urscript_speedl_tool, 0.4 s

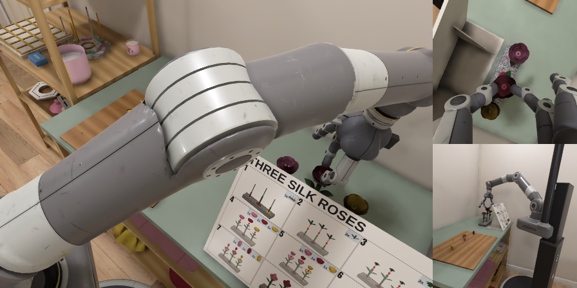R 278 548 429, -20 98 7, 27 -2 96, 24, tips 0 -26 175, 30 99 175, 0 22 177, -30 95 176. Camera 764, 2 74 67, 100 -3 0

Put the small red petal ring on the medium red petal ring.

speedl(in_tool([0.001, 0.000, -0.006, 0.00, 0.00, 0.00]), a=5)
rq_move(211)
set_thumb([0.000, -0.022, 0.005])
set_index([0.000, 0.000, 0.000])
set_middle([0.000, 0.032, 0.009])
set_ring([0.000, 0.000, 0.000])
